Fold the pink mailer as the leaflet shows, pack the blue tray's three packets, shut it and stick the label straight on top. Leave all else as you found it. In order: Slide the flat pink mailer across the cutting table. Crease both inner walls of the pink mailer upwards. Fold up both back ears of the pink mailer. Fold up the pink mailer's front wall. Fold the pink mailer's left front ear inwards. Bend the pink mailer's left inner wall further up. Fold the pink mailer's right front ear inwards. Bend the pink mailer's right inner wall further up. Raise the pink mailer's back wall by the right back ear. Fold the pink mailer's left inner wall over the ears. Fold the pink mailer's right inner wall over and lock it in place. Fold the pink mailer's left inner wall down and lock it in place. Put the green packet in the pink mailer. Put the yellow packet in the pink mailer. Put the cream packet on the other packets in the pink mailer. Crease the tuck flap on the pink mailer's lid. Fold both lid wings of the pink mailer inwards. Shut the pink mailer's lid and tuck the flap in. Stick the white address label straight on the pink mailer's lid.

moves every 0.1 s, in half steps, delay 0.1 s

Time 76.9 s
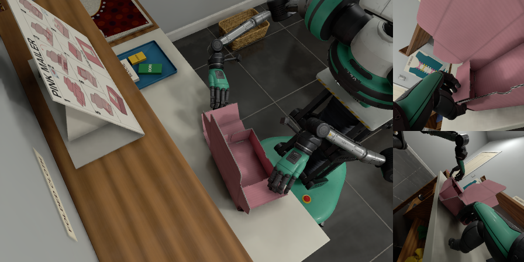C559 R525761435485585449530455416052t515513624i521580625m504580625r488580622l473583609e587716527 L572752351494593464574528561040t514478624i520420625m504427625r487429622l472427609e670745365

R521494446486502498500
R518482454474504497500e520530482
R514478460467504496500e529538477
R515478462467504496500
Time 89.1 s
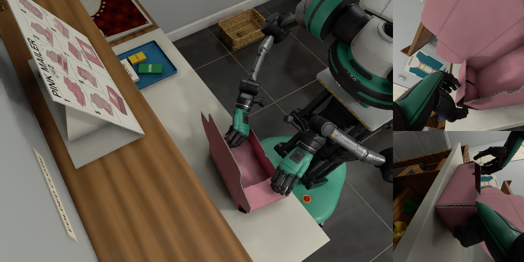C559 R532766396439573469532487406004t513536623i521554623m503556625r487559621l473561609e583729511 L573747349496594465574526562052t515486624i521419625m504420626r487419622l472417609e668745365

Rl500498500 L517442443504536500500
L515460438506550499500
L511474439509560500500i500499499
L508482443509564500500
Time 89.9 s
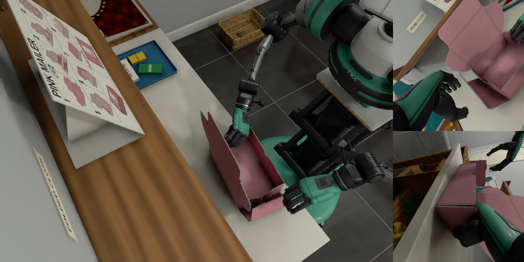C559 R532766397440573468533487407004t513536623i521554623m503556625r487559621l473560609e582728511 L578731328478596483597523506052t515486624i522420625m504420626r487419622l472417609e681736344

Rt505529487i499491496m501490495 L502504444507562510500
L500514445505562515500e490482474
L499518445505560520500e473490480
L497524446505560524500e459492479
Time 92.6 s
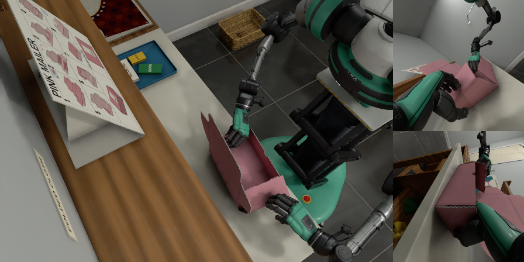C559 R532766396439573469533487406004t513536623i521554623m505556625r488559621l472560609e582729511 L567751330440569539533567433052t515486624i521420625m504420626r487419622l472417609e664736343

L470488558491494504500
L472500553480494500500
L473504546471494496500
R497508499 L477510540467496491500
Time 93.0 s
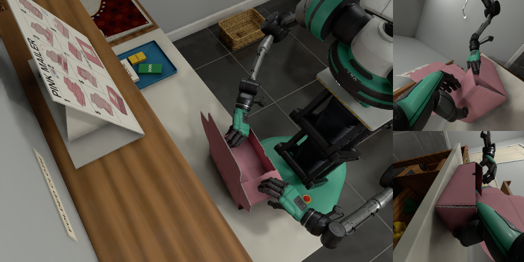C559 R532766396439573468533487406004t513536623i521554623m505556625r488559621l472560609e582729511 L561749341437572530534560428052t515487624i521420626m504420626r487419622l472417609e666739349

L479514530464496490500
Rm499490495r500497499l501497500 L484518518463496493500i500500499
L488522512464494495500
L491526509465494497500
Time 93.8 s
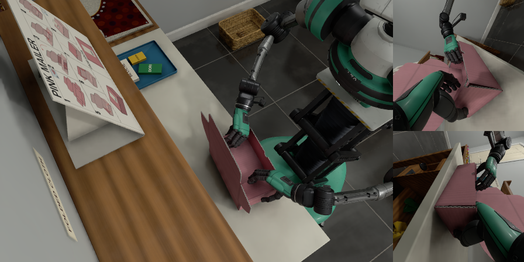C559 R532766396439573469533487406004t513536623i520554623m504556625r488559621l473560610e583729511 L556756346443581492542521412053t515487624i521419625m504420626r487419622l472417609e669739348

hold
hold
hold
L496506497500500504500m500506500r501505500l500505500
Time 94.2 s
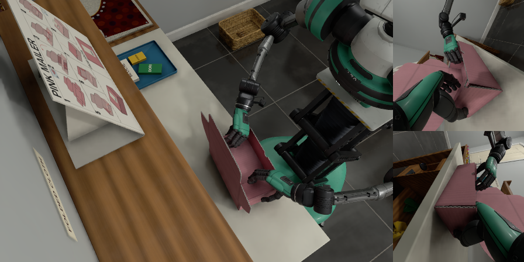C559 R532766396439573469533487406004t513536623i520554623m504556625r488559621l473560610e583729511 L556757346443582492542521412052t515487624i521420626m504420626r487419622l472417609e669739348

L495508494500500509500
L491512491501500511500m500506500r500505500l500505500
L491510491501500511500m500506500r500505500l500505500
L494512492502498510500m500506500r500505500l500505500
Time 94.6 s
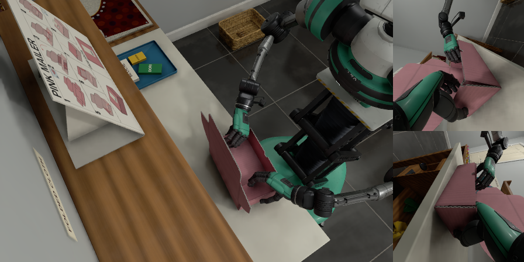C559 R532766396439573469532487406004t513536623i520554622m504556625r488559621l473560610e583729511 L555758345438578492541524412049t515487624i521420626m505426626r488424622l472423609e670739349

L497512493502498510500m500501500r500505500l500504500
L498514492502498508500t500495500i500503500m500501499
L498512492502498508500t501492499i500505499m500503498r500501500
L498514492503496507500
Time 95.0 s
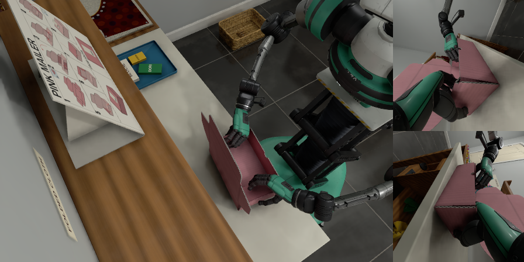C559 R532766396439573469532488406004t513536623i520554622m504556625r488559621l473561610e583729511 L555760344433574493540528413047t515485624i521419626m504427626r488430622l472427609e671740351

L498516490503496507500
L498516490503498505500t501497500
L497518488499498503500m500506499
L496520486498498501500
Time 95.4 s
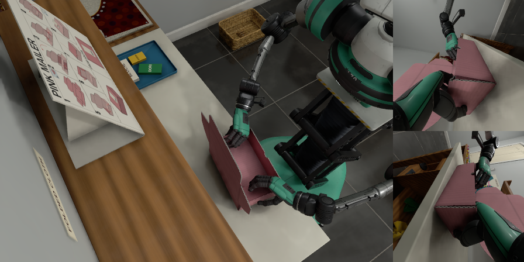C559 R532766396439573469532488406004t513536623i520554622m504556625r488559621l473561610e583729510 L555761344429570494539533414045t515481624i521418625m504425625r488430622l472427609e672741353

L496522486498496501500
L496516486499496503500m500506499
Rl499496499 L497512488t500495500i500506500m500507499r500503500l500503500
L496510491495498498500t500494499i500505500m500507499
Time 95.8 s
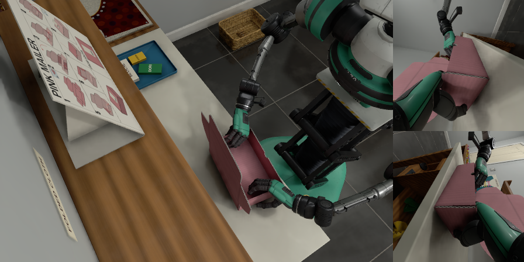C559 R532766396439573469532488406004t513536623i520554622m504556625r488559621l473561610e583729511 L555764342428569493539533414039t515480624i521423625m504427625r488430622l472427609e672742354

L496510491489500496500t500493499i500505500m500507499r500501500l500503500
L496510491489500496500t500493499i500506500m500508499r500502500l500503500
Li500505499l500503500
Lt500496499i500505499m500508499l500503500
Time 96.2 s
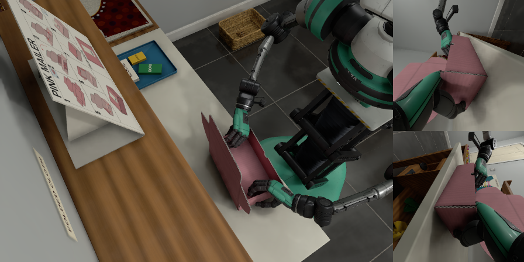C559 R532766396439573469532488406004t513536623i520554622m504556625r488559621l472561610e583729510 L554764341429570490540528413027t516471623i521428625m504430625r488431622l472432609e672741353

R497502499500500500500 L497502499500500500500r500502499
hold
hold
Lt501495499i500504499m500507498l500502500
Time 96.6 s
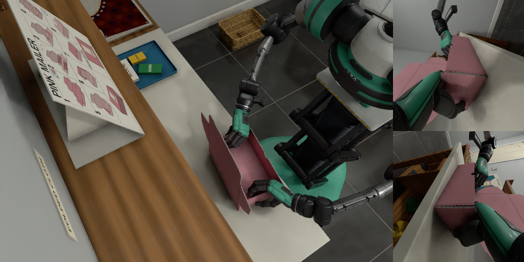C559 R532766396440574471532489406004t512536623i520554623m504556625r488559621l472560610e582729510 L554764342429570490540528412025t515471623i521430625m504432626r488433621l472434609e672741353

Li500504500
Rt504525489i500492497r500498499l501496499
R500504500493498503500t504520492i500495498m501492496r500498500 L499512494492498497500
R501504502489498505500t503516494i500497499m501493497r500499500 L500522491487496495500
R501506502t502514495i500499499m500494497l500497499 L500524491484498494500
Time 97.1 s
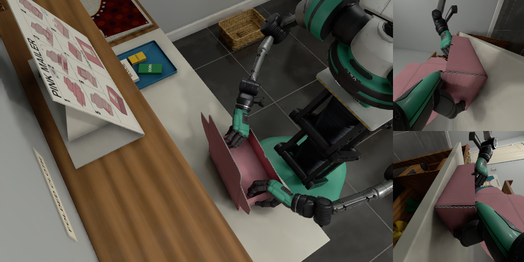C559 R532766396439573470533488406004t513536623i521554623m504556625r488559621l473560610e582729510 L554764341429570489540526412024t515470623i521431625m504433626r488433621l472436609e672741353

Rt502512496i500500499m500495498 L499526494487498495500i500504499m500507499
R500506500495498504500t502511497 L497530495488500494500t500498500
Rt502510497i500501500l500497499 L498530496489500496500
Ri500501501m500496498l500498499 L498530496t500497500i500503500m500507499l501502500
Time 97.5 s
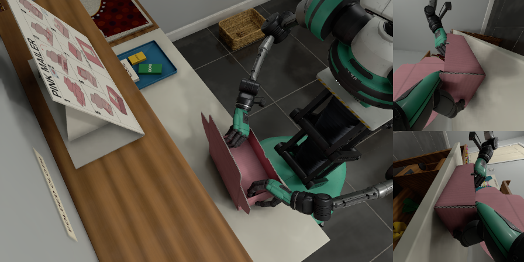C559 R532766396439573468532486406006t513535623i521555622m504556625r488559622l473561610e583729511 L554765341433572482542517411019t515468622i521433625m504435625r488433621l472436609e672741352

Rt501510497i500502501 L497528495495500503500t501496500i500503500l501503500
Rt501509497i500502501 Lt501496499i500503499m500507498l500503500
Rr500499500l499499500 Lt501495499i500503499m500507498l500501500
Ll500501500
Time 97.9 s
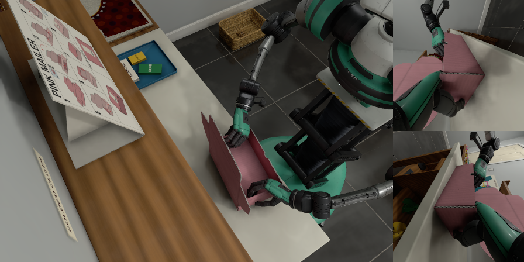C559 R532765396439572468532486406007t513534624i521557623m504556625r488559622l473561609e583729511 L555766341435573480543514411014t515466623i521437624m504438626r488434621l472438610e672740351

Ll500502500
Ri500499500m500495498 Li500501500
Lt501495499
Lm501506499l500502499
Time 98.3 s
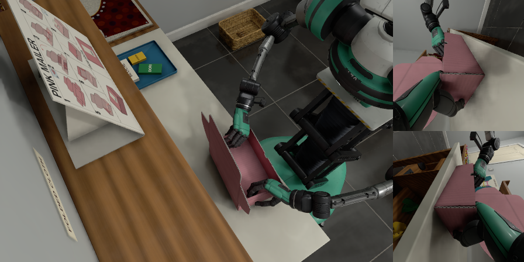C559 R532765396439572468532486406008t513534623i521558624m504556625r488559622l473561609e583729511 L555766341435573480543514411012t515466623i521439624m503439625r488434621l472438610e672740351

Li500501501
Lt501493498i499502500m501507498
L498518496t502483494i499507498m500509496r500501500
L498510496t504473488i499513495m500512495r500503500
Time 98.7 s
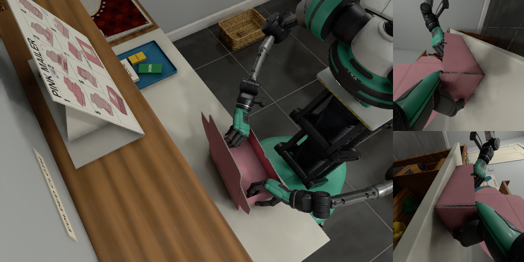C559 R532765396439572468532486406007t513534624i521557624m504556626r488559622l473561609e583729511 L555766341435573480543514411010t515466623i521440624m504441626r488434621l472438609e672740351

L498508496t504473488
Lt504473488i500511496m501512495r500503500l500503500
Lt504472487m501512495r500503499
hold
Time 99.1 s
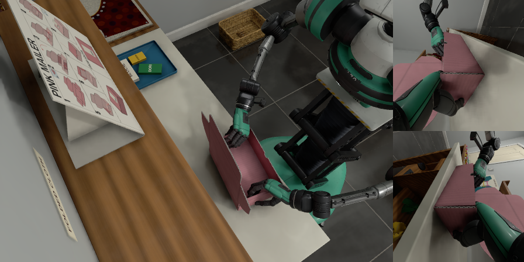C559 R532765396439572468532486406007t513534624i521557624m504556625r488559622l473561609e583729511 L555766341435573479543513411005t515463622i520444623m503442626r488437621l472438609e672740351

L496512497i499510496r500502500l500504499
R498508501 L496518497
L496524497
L496528497i500510496r500502500
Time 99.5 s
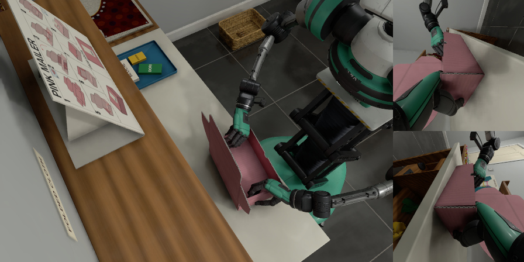C559 R532765396439572468532486406007t513534624i521557624m504556625r488559622l473561609e583729511 L555766341435573479543513411004t515463623i520445623m503443626r488439621l472439610e672740351

L496530497
hold
Lr500503499
hold
hold
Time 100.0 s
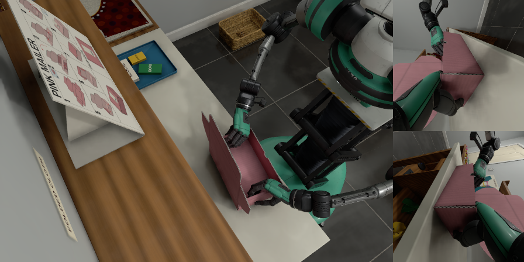C559 R532765396439572468532486406007t513534624i521557624m504556625r488559622l473561609e583729511 L555766341435573479544513411004t514463622i521445623m503443626r487440621l472439610e672740351

L496530497t504475489i499508496
Rt500510497 L496532497t504480492i500505498m501509496r500501500
L496534497t503484494i500503499m501508497l501503499
Rr500498499 Lt503487495i500502499m501507497
Lt503489496i500501499l500502500
Lt503490497m501506497
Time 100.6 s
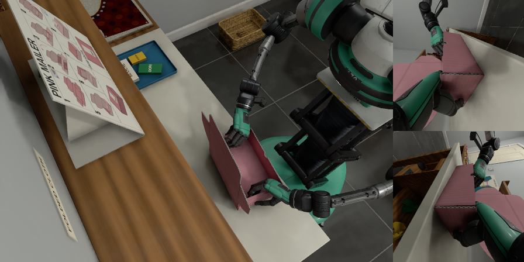C559 R532765396439572468532486406007t513534624i521557624m504556625r488559622l473561609e583729511 L555766341436573479544513411005t514464622i521445623m503443626r487440621l472439609e672740351

Rr500499500 Lt503491498i500500501
Lm501506498
L497532495t503491498l501503499
Lt503492498m500505498
